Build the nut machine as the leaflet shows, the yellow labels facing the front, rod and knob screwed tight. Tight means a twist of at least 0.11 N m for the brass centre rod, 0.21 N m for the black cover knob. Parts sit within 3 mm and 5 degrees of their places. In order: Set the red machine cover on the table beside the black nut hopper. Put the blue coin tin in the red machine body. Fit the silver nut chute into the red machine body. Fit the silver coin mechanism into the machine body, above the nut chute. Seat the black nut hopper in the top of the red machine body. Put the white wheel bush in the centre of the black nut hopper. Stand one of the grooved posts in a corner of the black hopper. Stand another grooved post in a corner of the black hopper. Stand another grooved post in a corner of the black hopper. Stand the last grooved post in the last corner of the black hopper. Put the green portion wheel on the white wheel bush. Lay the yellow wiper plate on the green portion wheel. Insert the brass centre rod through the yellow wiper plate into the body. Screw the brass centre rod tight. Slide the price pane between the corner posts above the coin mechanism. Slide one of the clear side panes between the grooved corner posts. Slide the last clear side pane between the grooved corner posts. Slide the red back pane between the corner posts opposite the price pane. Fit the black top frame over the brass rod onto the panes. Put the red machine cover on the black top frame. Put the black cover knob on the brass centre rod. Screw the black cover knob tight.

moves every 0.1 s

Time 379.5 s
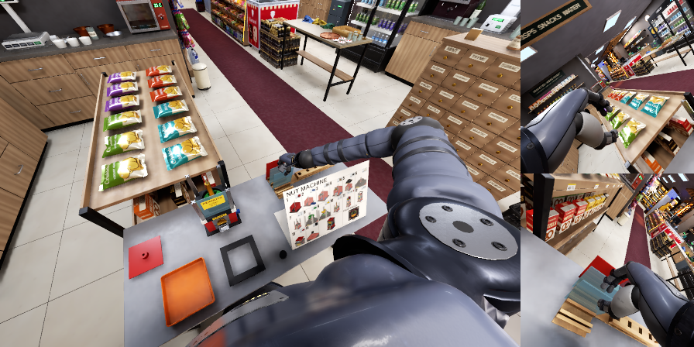C553 R524667386498600504455495589019t515530625i524564626m506564625r490541566l478539559e586565331 L366562282499582557502557418034t515478624i524429625m507429625r490460566l478461559e379567162 E473552

R500506500
R500503500
hold
hold
hold
Rt500506500i500495500m500495500
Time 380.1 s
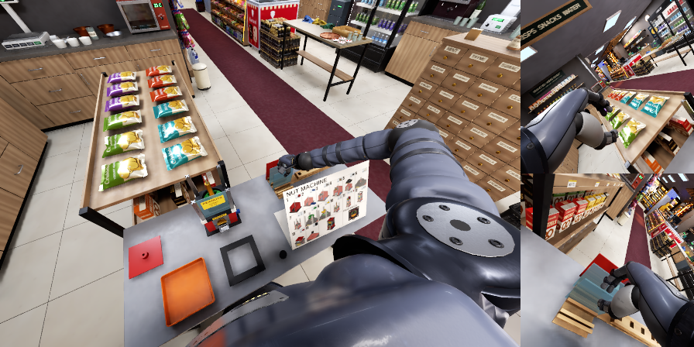C552 R524668387498600504455495589019t515530625i524564626m506564625r490541566l478539559e585567331 L366562282499582557502557418034t515478624i524429625m507429625r490460566l478461559e379567162 E473552

hold
Rt500506500i500494500m500494500
Rt500505500i500494500m500494500
Rt500505500i500494500m500494500
Rt500505500i500494500m500494500
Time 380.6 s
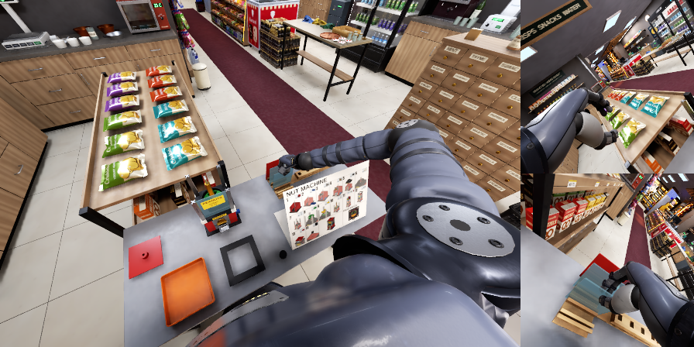C552 R524668387498600504455495589002t515538625i524555626m506555626r490541566l478539559e585567331 L366562282499582557502557418034t515478624i524429625m507429625r490460566l478461559e379567162 E473552

Rm500498500
Rt500505498i499497499m500498498
Rt501509496i499497498m500497497r500500497l501500497
hold
R500500500t501510497i499495498m499494498r500500497
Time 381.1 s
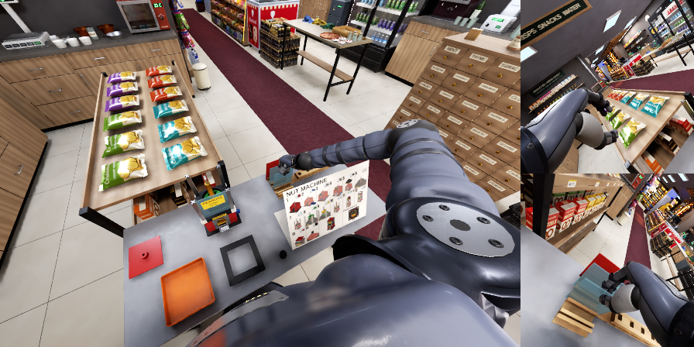C553 R524668387498600504455495589000t515540624i524554626m507554625r490541563l479539557e585567331 L366562282499582557502557418034t515478624i524429625m507429625r490460566l478461559e379567162 E473552

R500494500i499494498r500500497l500500498
R500484500l500500498
R500473500
R500465499r500500497l501501498
R500457499500498499500e511472497
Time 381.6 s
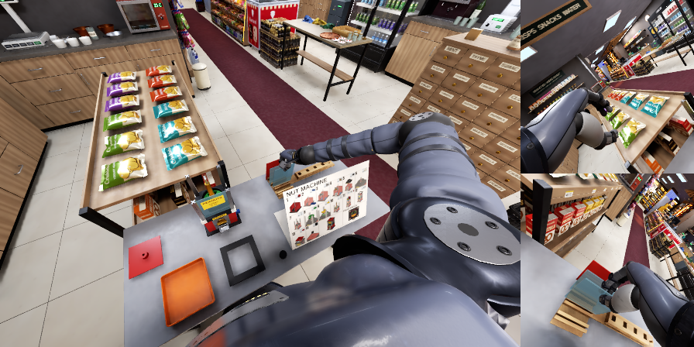C553 R524658386498600504455495589000t515539625i524553626m506553626r490541560l479540554e589560330 L366562282499582557502557418034t515478624i524429625m507429625r490460566l478461559e379567162 E473552

R500449500500494499500e516471492
R500444500500490500500m500496498r499501498l500501498e520476487
R500441500500488500500e521479485
R500440500500487499500
R500440500500485499500m500495498r500502499l500500499
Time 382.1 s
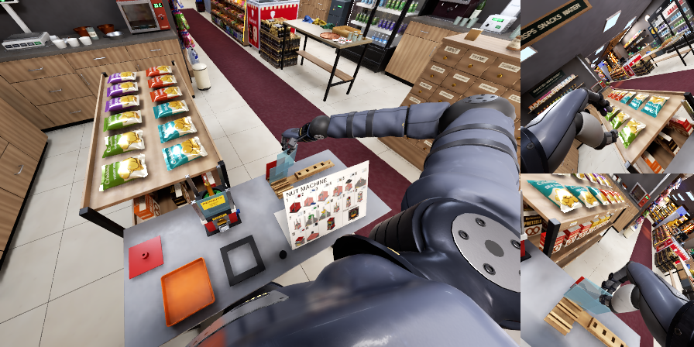C552 R524628387498600505440495580000t515539625i524553626m506553626r490541557l479541552e599547323 L366563282499582557502557418034t515478624i524429625m507429625r490460566l478461559e379567162 E473552

R499440500500484499500
R497440499500484500500
R492440496500484500500
R487442493500483499500
R478447489500483499500e492484506
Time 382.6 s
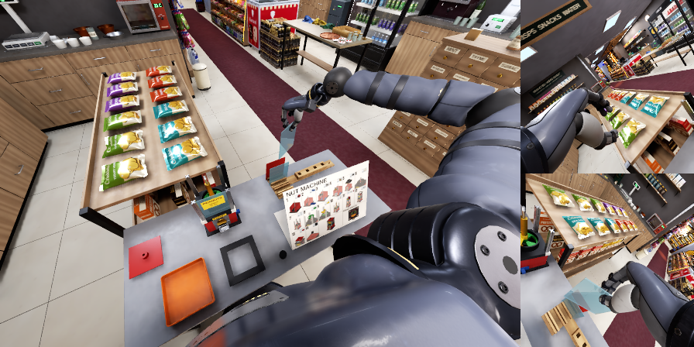C552 R521595385498600505419495558000t515539625i524553626m507553626r490543556l478541551e603542318 L366563282499582557502557418034t515478624i524429625m507429625r490460566l478461559e379567162 E473552

R468454484500483499500
R459465480500483499500
R452480476500482500500
R448491473501482500500e474487519
R447497472501483500500e470487520
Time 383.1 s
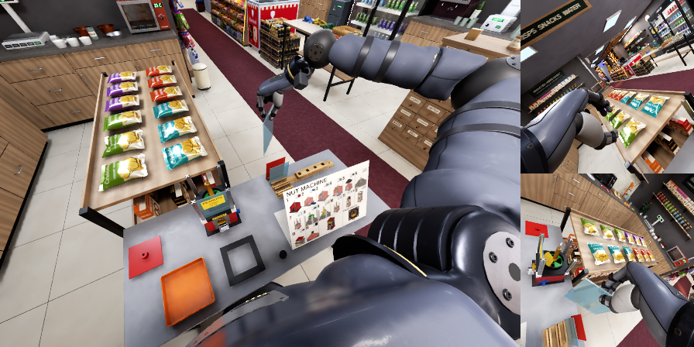C552 R501579374497600505405496531000t515539625i524553626m507553626r490543556l478541551e593533327 L366562282499582557502557418034t515478624i524429625m507429625r490460566l478461559e379566162 E473552

R448499472501483500500e467490520
R448500472501483500500e465492519
R447500472501483501500e461491518
R447500472500483501500
R447500472500484500500
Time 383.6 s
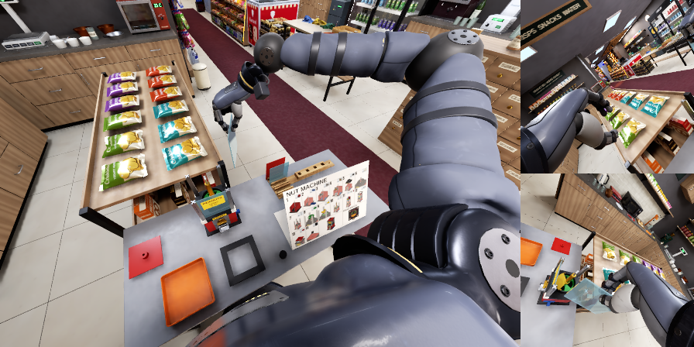C552 R469579357495600506400496495000t515539625i524553626m507553626r490543556l478541551e572528337 L366563282499582557502557418034t515478624i524429625m507429625r490460566l478461559e379567162 E473552

R448500473501485501500e454497513
R448500473501486501500e452498510
R448500472501486501500e449501508
R449503472501487501500e449504505
R453508474500488501500e452506502
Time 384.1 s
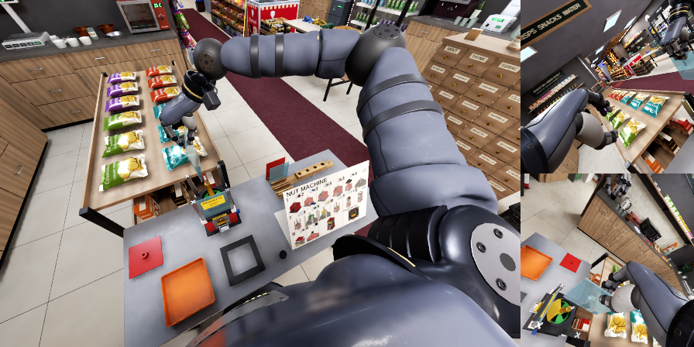C552 R440580342493600506405496468000t515539625i524553626m507553626r490543556l478541551e544528342 L366563282499582557502557418034t515478624i524429625m507429625r490460566l478461559e379567162 E473552

R466519482500490501500
R485533492501494501500
R498537499501497500500
R503529501
R502517501500500501500
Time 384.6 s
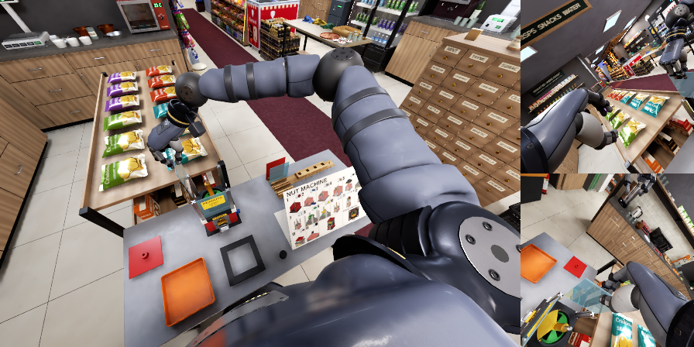C553 R431595337493600506409496458000t515539625i524553626m507553626r490543556l478541551e533537343 L366563282499582557502557418034t515478624i524429625m507429625r490460566l478461559e379567162 E473552

R500507500
hold
hold
hold
R501500499502501502500
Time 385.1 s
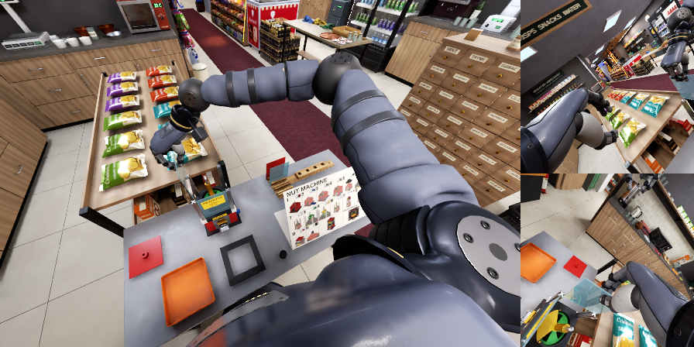C552 R431597337492600506409495458000t515539625i524553626m507553626r490543556l478541551e534538344 L366563282499582557502557418034t515478624i524429625m507429625r490460566l478461559e379567162 E473552

R500500498503501504500e504494500
hold
Rt502510497m499494497
R499503499
R498506499
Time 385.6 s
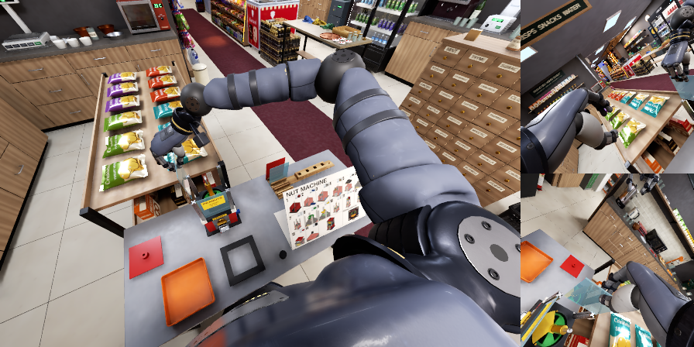C552 R430598337489599509409493459000t516539625i524553626m506553626r490543556l478541551e535537344 L366563282499582557502557418034t515478624i524429625m507429625r490460566l478461559e379567162 E473552

R498507499
R499506499
R500504497
R502502495
R503500497
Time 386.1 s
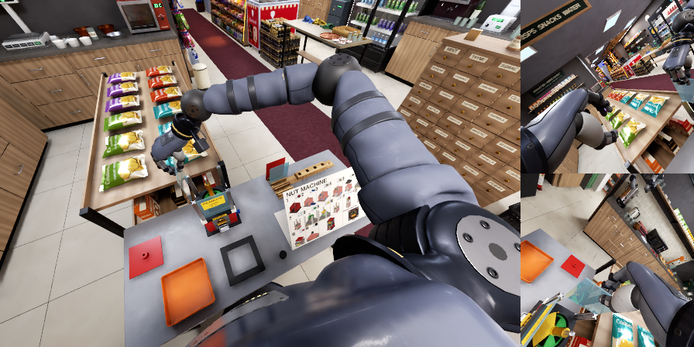C552 R430601335489599508409493459000t516539625i524553626m506553626r490543556l478541551e534538344 L366563282499582557502557418034t515478624i524429625m507429625r490460566l478461559e379567162 E473552

R503499500
R503499501
R503499502
R504499502
R504500501
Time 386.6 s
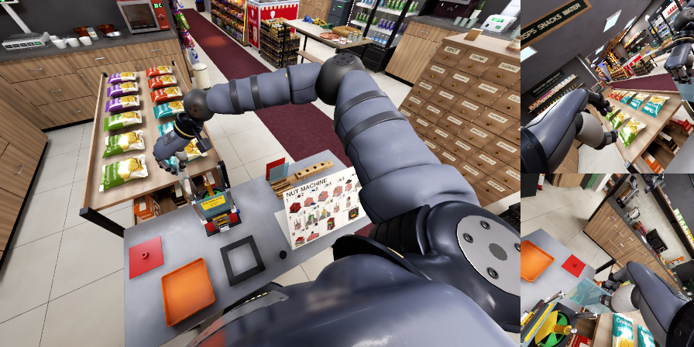C553 R432600336489599508409493459000t516539625i524553626m506552626r490543556l478541551e536538344 L366563282499582557502557418034t515478624i524429625m507429625r490460566l478461559e379567162 E473552

R502500499
R499500497
R498500496
R498500497499499499500
R497501501498498499500
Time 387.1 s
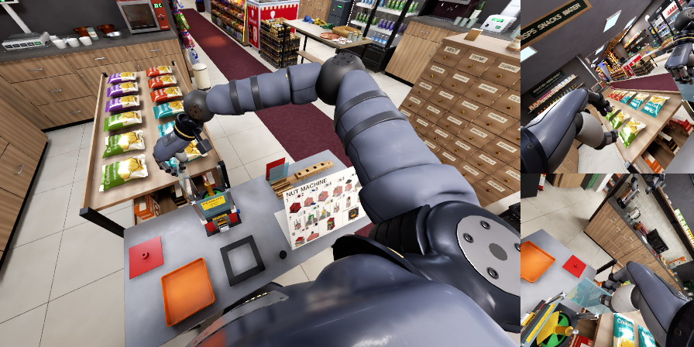C552 R431601335489599508409494458000t516539625i524553626m506552626r490543556l478541551e535539344 L366563282499582557502557418034t515478624i524429625m507429625r490460566l478461559e379567162 E473552

R497502504496498498500
R497502505496498498500
R497502505496499499500
R498502503497499499500
R499502502
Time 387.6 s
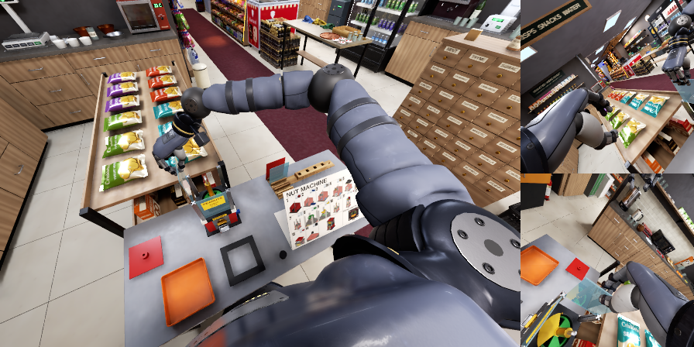C553 R430602336492600501410493456000t516539625i524553626m506552626r490543556l478541551e532543344 L366563282499582557502557418034t515478624i524429625m507429625r490460566l478461559e379567162 E473552

R499501503
R499501503500501500500
R500501503500502500500
R501501502500503500500
R502500501500503500500
